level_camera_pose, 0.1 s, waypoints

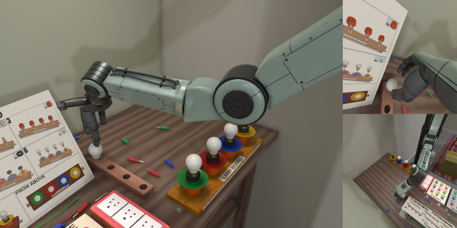R -241 482 734, 0 100 0, -42 0 91, 57, tips 19 18 148, 31 94 150, 9 94 149, -13 49 79. Base. Camera 1447, 0 48 88, 100 -1 0
R440621434500600500458500591057t500500500i500500500m500500500r500500500 B500500500

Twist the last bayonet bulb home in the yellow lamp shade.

R440621433500600500458500591058
